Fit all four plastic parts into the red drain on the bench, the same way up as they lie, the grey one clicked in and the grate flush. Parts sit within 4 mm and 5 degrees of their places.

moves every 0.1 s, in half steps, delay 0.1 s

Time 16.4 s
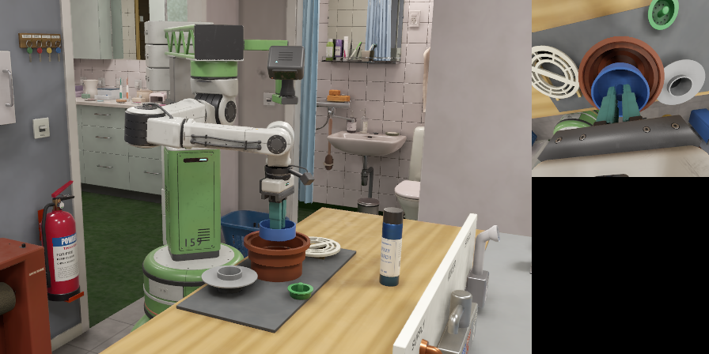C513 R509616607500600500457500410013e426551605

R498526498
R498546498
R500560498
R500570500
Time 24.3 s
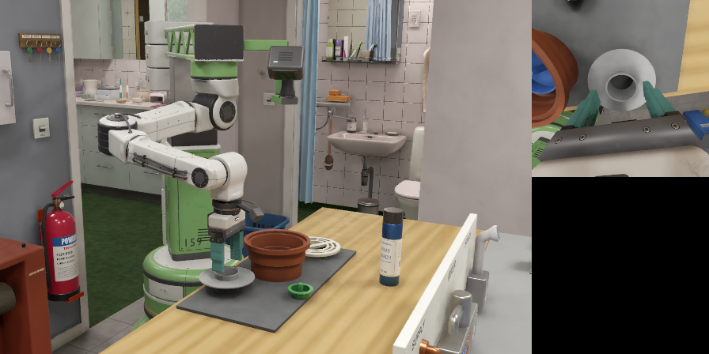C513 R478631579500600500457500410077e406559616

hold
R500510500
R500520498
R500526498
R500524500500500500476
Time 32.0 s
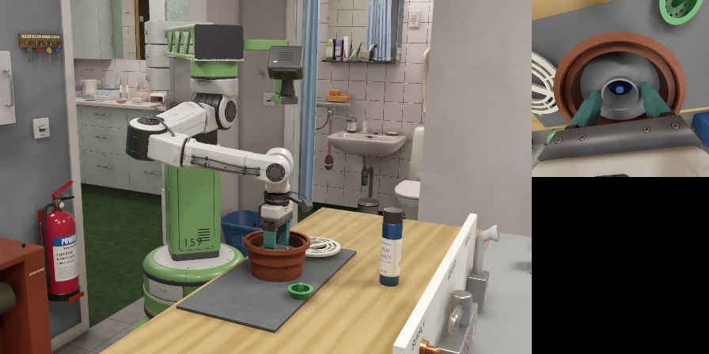C513 R508632606500600500457500410069e427559605

R506434485500500500460e502470498
R513438464
R523454444500500500464
R530474425
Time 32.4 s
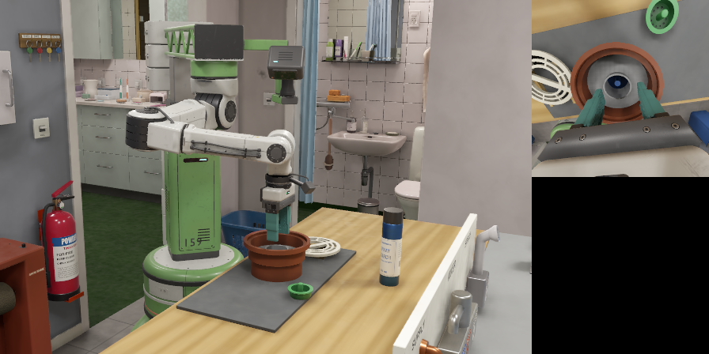C513 R510620603500600500457500410054e427553604

R535488413
R537504404
R538516406
R531534419
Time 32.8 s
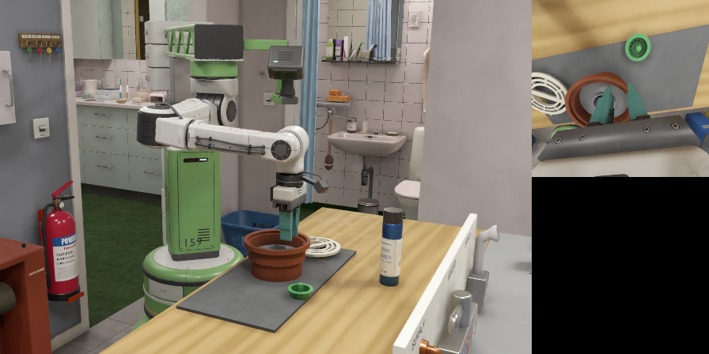C513 R516617585500600500457500410027e436551602

R526546436
R516562457
R509570477
R503560492
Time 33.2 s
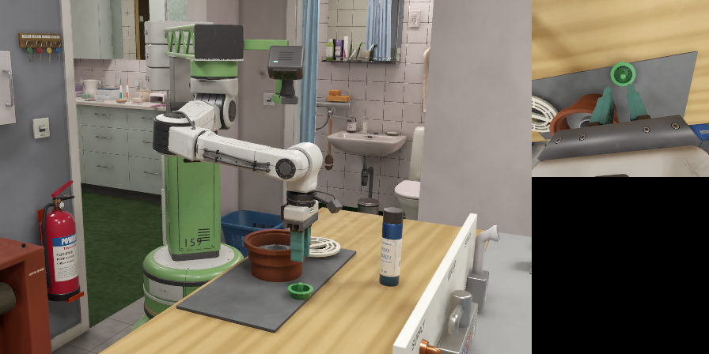C513 R522625572500600501457501410027e445556600

R500542498
R500520500
hold
hold
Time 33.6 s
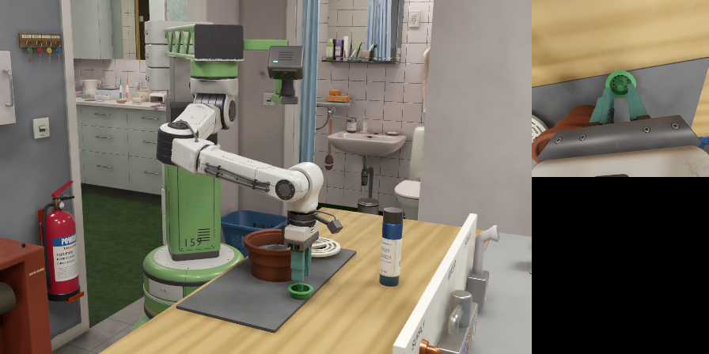C513 R522635570500600500457500410027e447561600

hold
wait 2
R500510500
R500520498
R500526498
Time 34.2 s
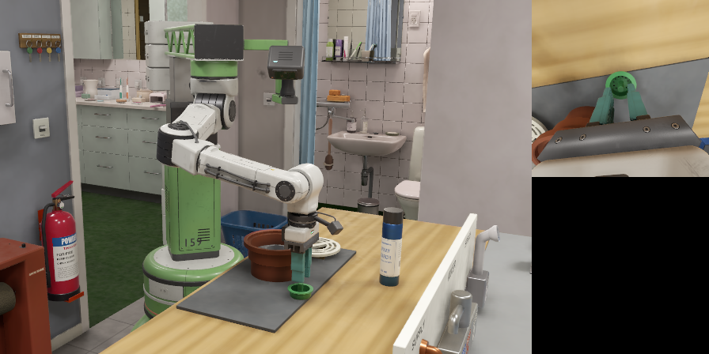C513 R522636570500600500457500410027e447562600

R500524500500500500482
R500516502
R500508500
R500502500
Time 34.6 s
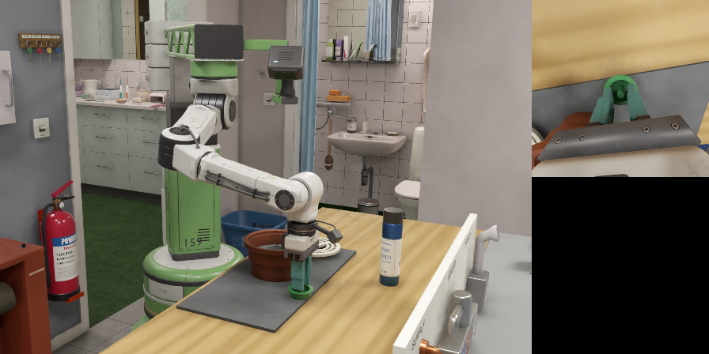C513 R522640570500600500457500410027e447564600

hold
hold
hold
R500480500
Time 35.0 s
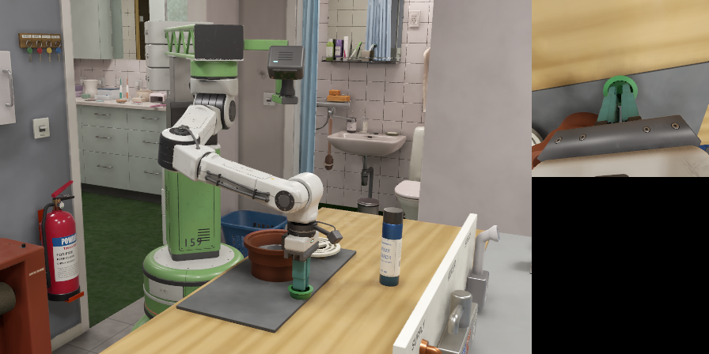C513 R522641570500600500457500410011e448565600

R500460500500498500500
R498432502500496500500
R495414507500496500500
R493402519500496500500
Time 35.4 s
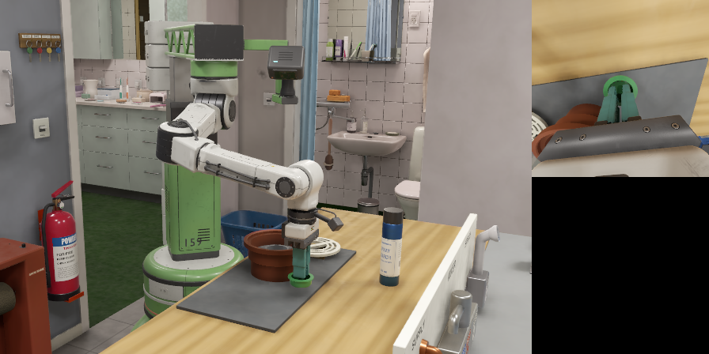C513 R522631571500600500459500409011e447560600

R486408534500494500500e472454502
R479424555e461464507
R470444575502496500500
R466464589502496500500
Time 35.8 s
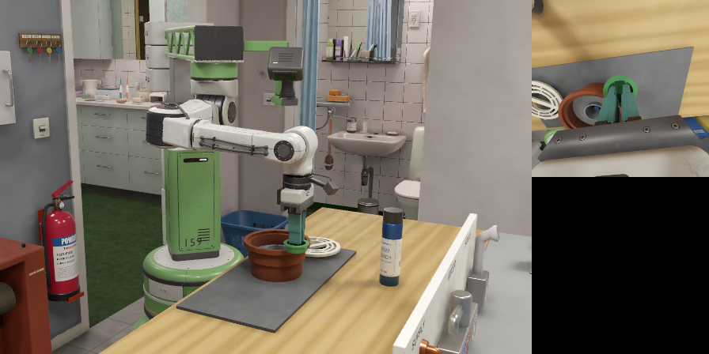C513 R519613579501600500462500408011e440551601

R463484598500494502500
R465502596500494502500
R467520587502496500500
R475540566502496500500
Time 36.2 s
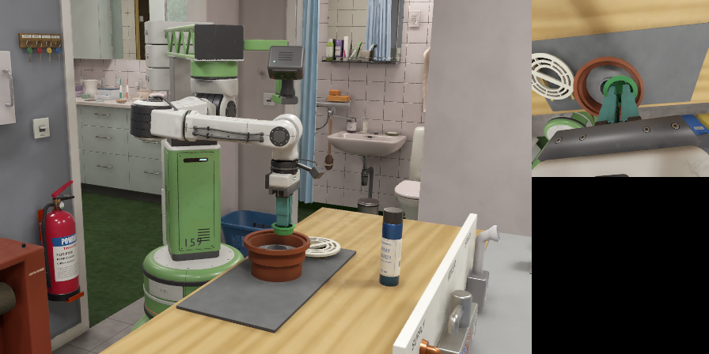C513 R511611598500600499465499406011e430547603

R484552545502496500500
R493552523502496500500
R497540508
R498522502500498500500
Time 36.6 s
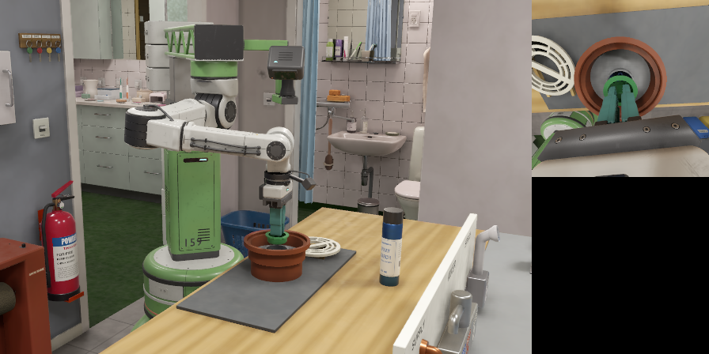C513 R508621607500600500468500405011e426552605

hold
hold
hold
R500508500
R500518500
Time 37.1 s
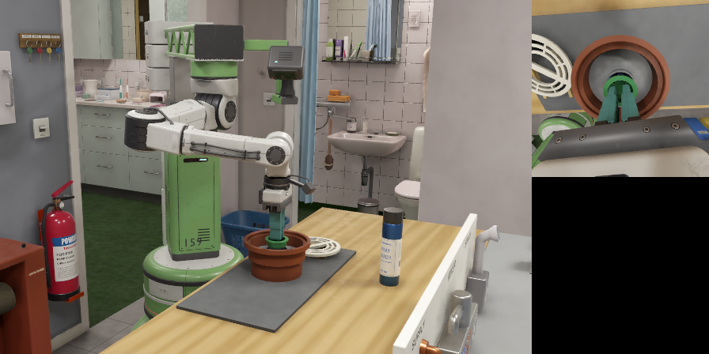C513 R508623607500600500469500405011e426554605

R500524500
R500522500
R500518500
R500512500
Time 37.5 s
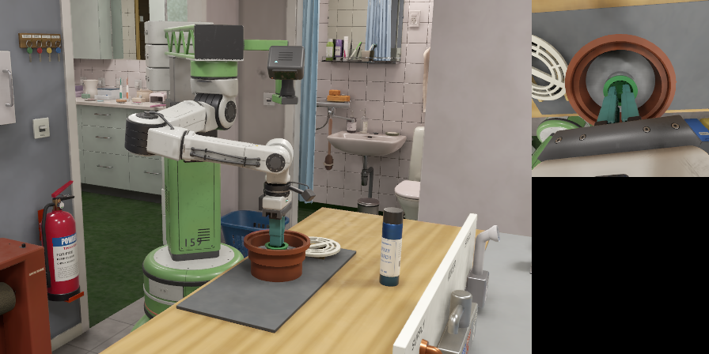C513 R508627607500600500469500405011e426556605

R500506500
R500502500500500500510
hold
hold
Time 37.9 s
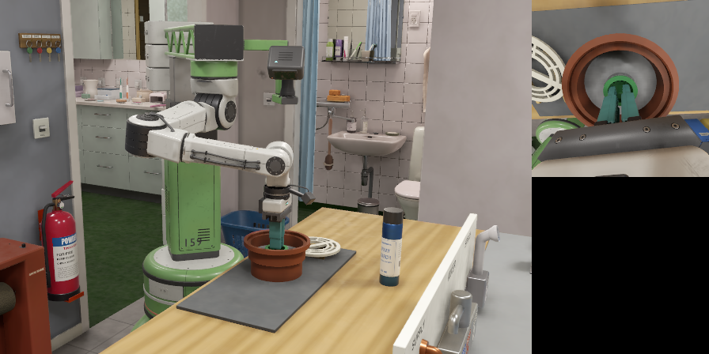C513 R508629607500600500469500405011e427557605

hold
hold
hold
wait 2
R500482500
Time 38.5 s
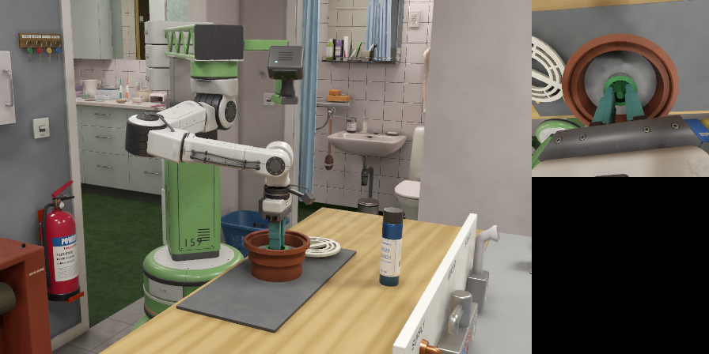C513 R508629607500600500469500405021e427557605

R502464502500498500506
R508456513500490500500
R518460530500482500500
R536470554500472500500e543492486
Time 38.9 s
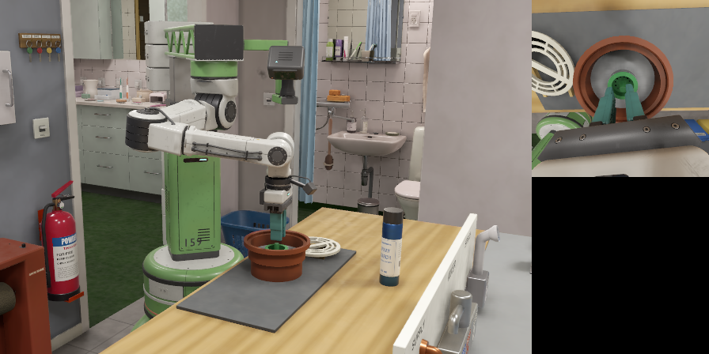C513 R509622608500600500473500404021e427554605

R550482574500466500500
R558494587500462500500
R561502591500462500500
R561510591500462500500
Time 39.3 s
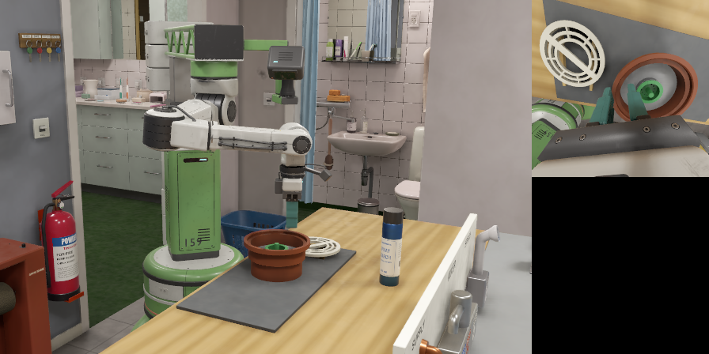C513 R520619624500600500497500400027e438552601

R558518589500462500500
R555530581500462500500
R548542570500462500500
R533558548500464500500
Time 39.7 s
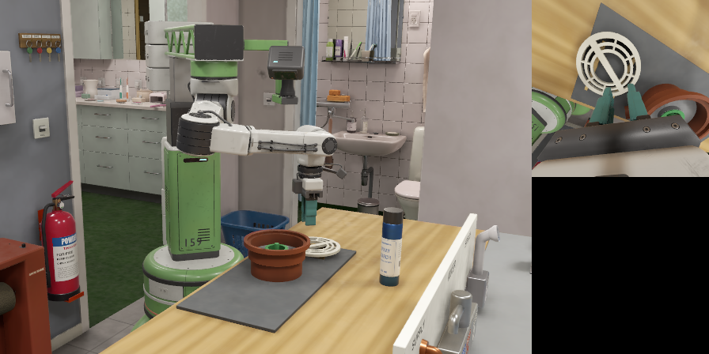C513 R532624641500600500525500403027e460555598

R518568528500464500500
R508560511502468500500
R503542504502476498500
R500520500500486498500
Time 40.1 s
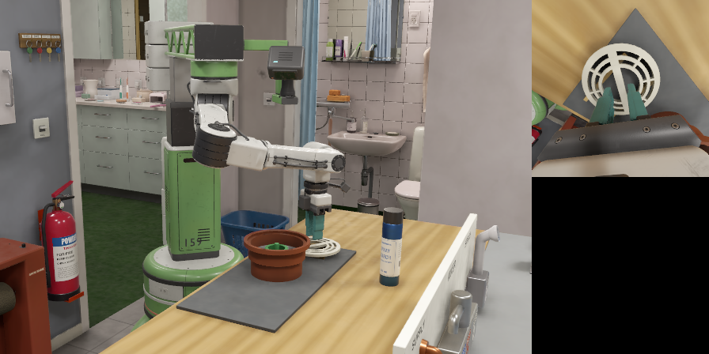C513 R535636646500600500547500412027e469562599

hold
hold
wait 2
R500508500
R500516500500502500500
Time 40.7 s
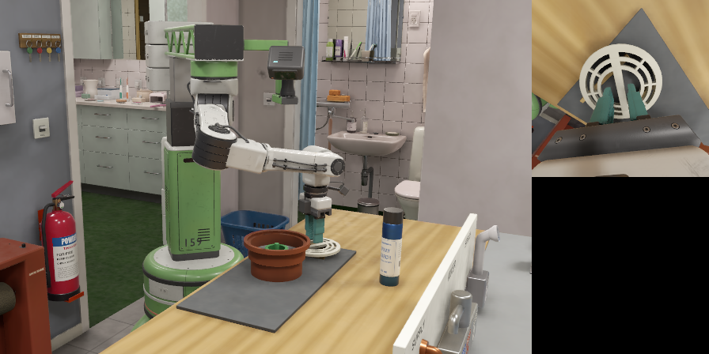C513 R535638646500600500551500414027e469563600

R500520500
R500518500500500500483
R500514500
R500508500
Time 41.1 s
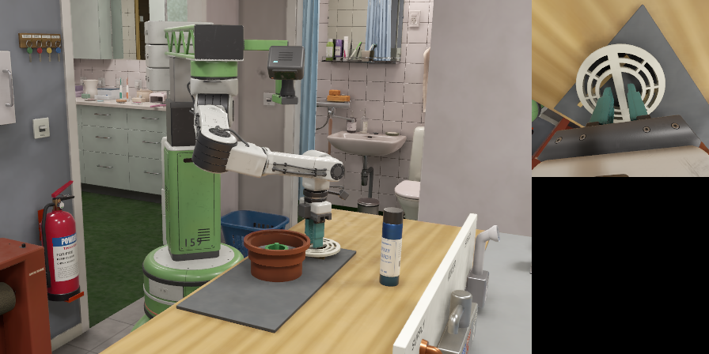C513 R536642646500600500550500414027e469565600

hold
hold
hold
R498480500500494500500
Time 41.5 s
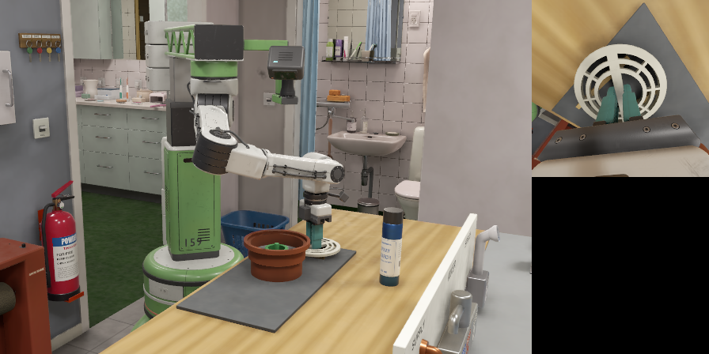C513 R536643646500600500550500414014e470566600

R498456500500488500500
R500426500500484500500e493460493
R500408498500480500500
R492406489500478500500
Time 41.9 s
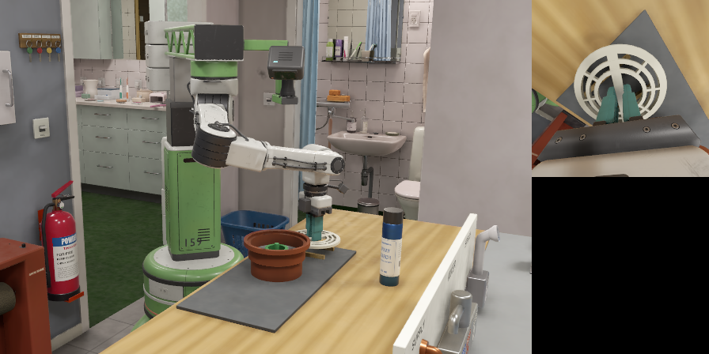C513 R535635646500600500556500417014e469561599

R482418474500476500500
R465438450500476500500
R452456430500478500500
R442474415500478500500
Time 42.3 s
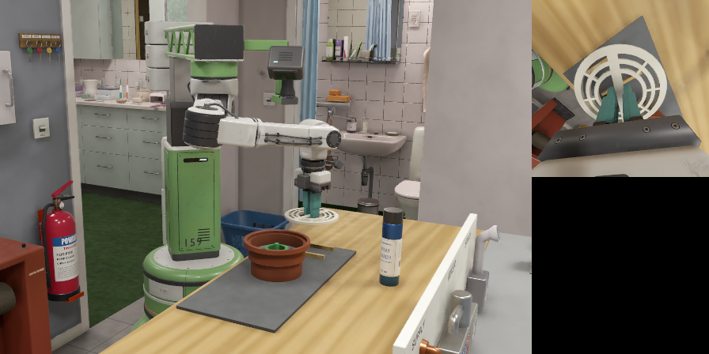C513 R532618641501600500570500428014e461549598

R437488410500478500500
R435498406500476500500
R437504408500476500500
R442514415498476502500
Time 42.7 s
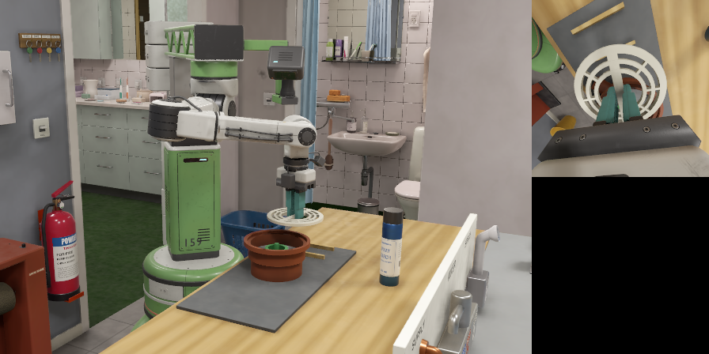C513 R517614620501600501582500442014e435547602

R452522428498478502500
R470528454500482500500
R485528478500486500500
R495520493498490500500
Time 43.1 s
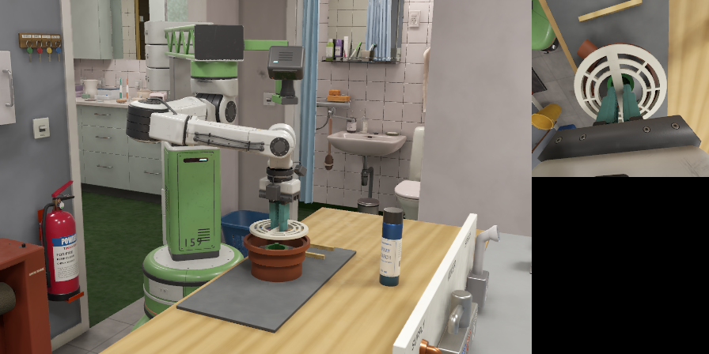C513 R509619608500600501588500453014e427548605

hold
hold
hold
R500510500
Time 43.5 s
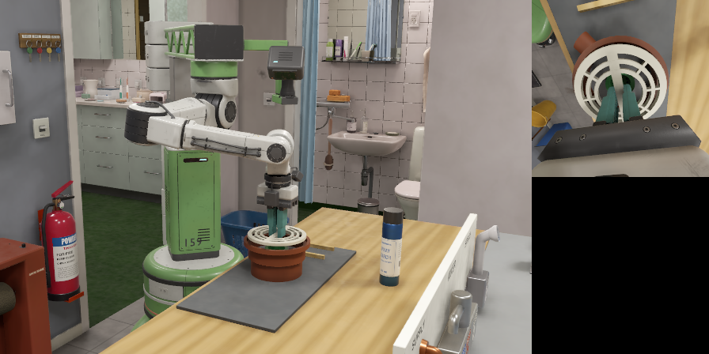C513 R508621607500600500590500457014e427550605

R500520500
R500520500
R500512500
R500506500
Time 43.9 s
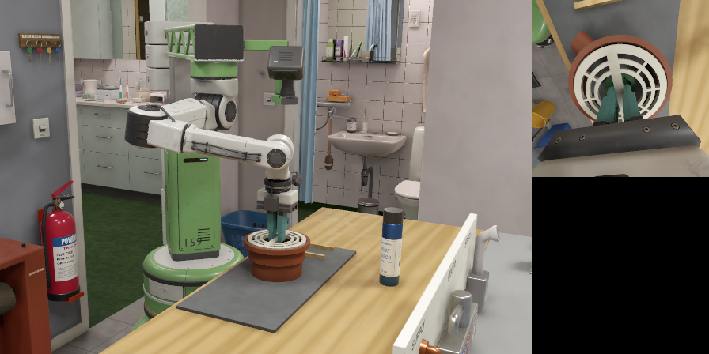C513 R508625607500600500590500457014e427552605

R500502500500500500510
R500500500500500500509
hold
hold
hold
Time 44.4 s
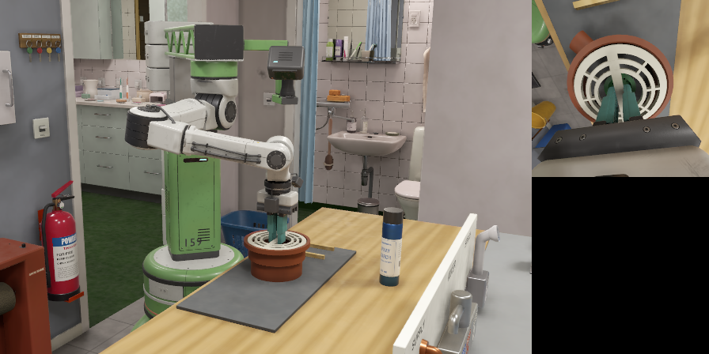C513 R508625607500600500590500457018e427552605

hold
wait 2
R500484500
R500466500500500500540
R498442500500500500540
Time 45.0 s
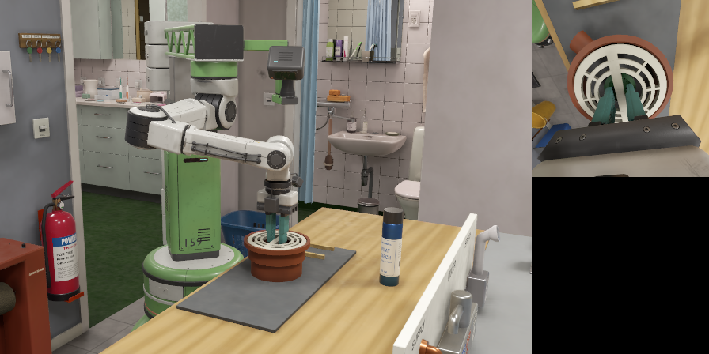C513 R508623607500600500590500457023e427550605

R498428500500500500540e497466505
R500420502500500500540e494462503
R500422502502500500540
R500434500500500500540
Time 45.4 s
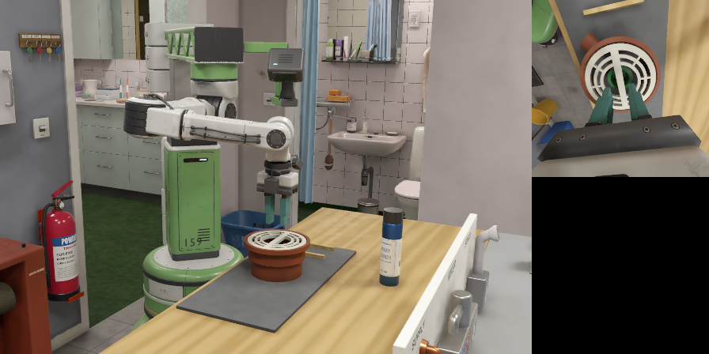C513 R508611607500600500590500457034e426545605

R500458500500500500540
R500474500500500500540
R500490500500500500533
hold
